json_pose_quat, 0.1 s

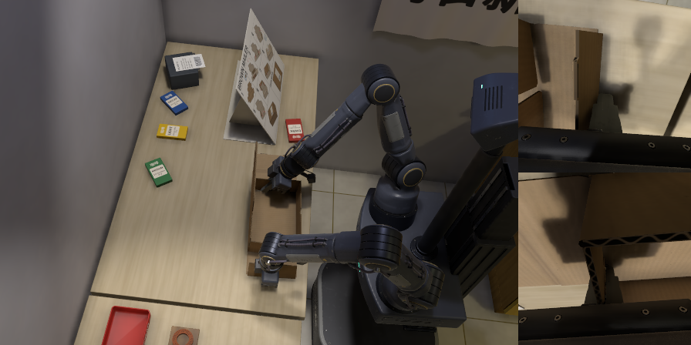R 497 -176 18, 50 0 -87, -1 100 0, 3. L 477 152 14, 0 -5 -100, 0 100 -5, 0. Base. Camera 558 813 1485, -2 -58 -81, -100 -4 6
{"right": {"position": [0.497, -0.176, 0.018], "rotation": [0.259, -0.007, 0.966, 0.000], "gripper": 0.003}, "left": {"position": [0.477, 0.152, 0.014], "rotation": [0.002, -0.001, 1.000, -0.027], "gripper": 0.000}, "base": [0.000, 0.000, 0.000]}

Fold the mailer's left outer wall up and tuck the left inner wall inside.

{"right": {"position": [0.497, -0.176, 0.013], "rotation": [0.255, -0.009, 0.967, 0.000], "gripper": 0.004}, "left": {"position": [0.476, 0.148, 0.012], "rotation": [0.001, 0.001, 1.000, -0.028]}}
